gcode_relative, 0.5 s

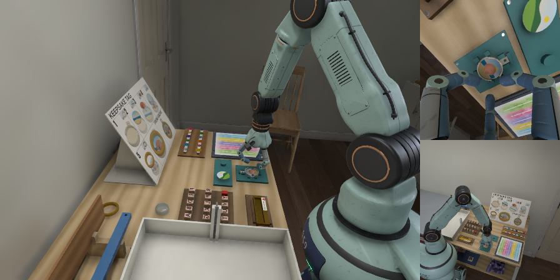R 193 -356 37, 0 0 -100, 48 -87 0, 37, tips 0 -27 132, 23 13 132, -23 14 132. Base. Camera 359 504 601, 1 -88 -48, -100 -4 6

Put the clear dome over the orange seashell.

G91 G1 X-2.6 Y-4.0 Z5.3 A0.0 B0.0 C0.0 S37.7
